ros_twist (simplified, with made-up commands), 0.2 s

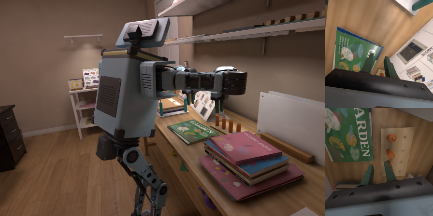R 384 -361 150, 0 -1 -100, 100 -10 0, 30. L 408 -117 148, 0 -1 -100, 99 -13 0, 30. Base. Camera -556 -941 535, 61 73 -31, 75 -66 -7

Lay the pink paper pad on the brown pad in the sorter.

right_twist: {linear: {x: 0.000, y: 0.000, z: 0.000}, angular: {x: 0.00, y: 0.00, z: 0.00}}
right_gripper: {position: 0.030}
left_twist: {linear: {x: 0.000, y: 0.000, z: 0.000}, angular: {x: 0.00, y: 0.00, z: 0.00}}
left_gripper: {position: 0.030}
cmd_vel: {linear: {x: -0.020, y: -0.076}, angular: {z: -0.13}}
